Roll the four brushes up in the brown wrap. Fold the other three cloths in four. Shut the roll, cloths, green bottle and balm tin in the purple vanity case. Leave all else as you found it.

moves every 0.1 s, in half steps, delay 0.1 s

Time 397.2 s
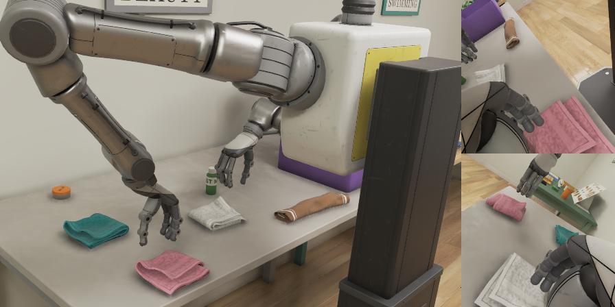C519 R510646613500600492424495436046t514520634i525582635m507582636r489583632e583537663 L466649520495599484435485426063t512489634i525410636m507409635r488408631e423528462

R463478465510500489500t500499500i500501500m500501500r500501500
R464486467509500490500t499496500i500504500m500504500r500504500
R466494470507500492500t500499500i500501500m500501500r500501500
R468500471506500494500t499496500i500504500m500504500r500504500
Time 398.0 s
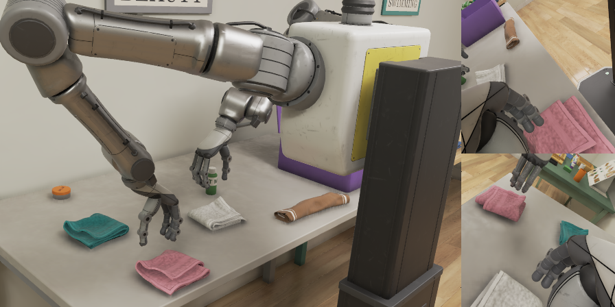C519 R495643601513599503424512436059t513514634i525588635m507589636r489589632e559531656 L466649520495599484435485426063t512489634i525410636m507409635r488408631e423528462

hold
R504498501500500500500
hold
hold
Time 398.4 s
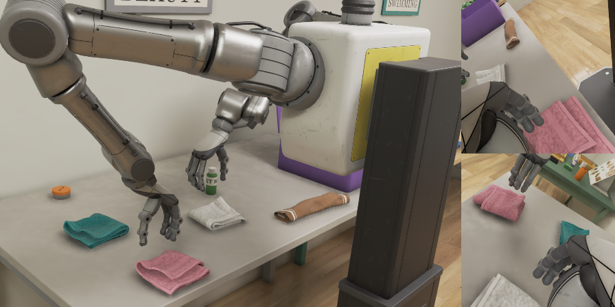C519 R495643601513599503424512436069t512508634i525593635m507593636r488594632e558531655 L466648520495599484435485426063t512489634i525410636m507409635r488408631e423528462

R500504494503500499500t500501500 L512502508497498501500m500501500r500501500
R495510488504502495500t500502500i500498500m500498500r500499500 L524504518497494503500t500499500i500501500m500502500r500502500
R492516485504504493500t500504500m500499500r500498500 L534506526494492504500t500496500i499502500m500501500
R490518484507504492500t500509500i500495500m500497500r500496500e464512482 L536508526494490506500t500499500i500501500m500501500
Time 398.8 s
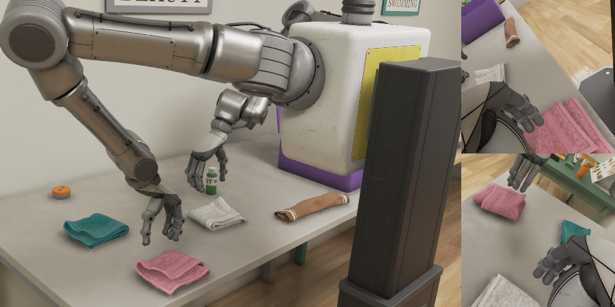C519 R494645599516599505424515437067t512510634i525592635m507592636r488593632e554532653 L469649522494598482437483424062t512488634i525410636m507410635r488410631e422533464

R491520482507502492500t500502500i500498500m500497500r500498500e461512479 L541510530494490506500t500498500i500501500r500502500
R491524482509502492500t500502500i500498500m500498500r500496500e457510476 L540514532494488506500t500493500i500505500m500503500r500503500
R491526482509504492500t500508499i499494500m500496499e456512473 L538516531494490506500t500498500i500503500
R493526483507504492500t500502500i500497500m500497500e460512474 L537516529494490506500t500495500i500503500r500503500
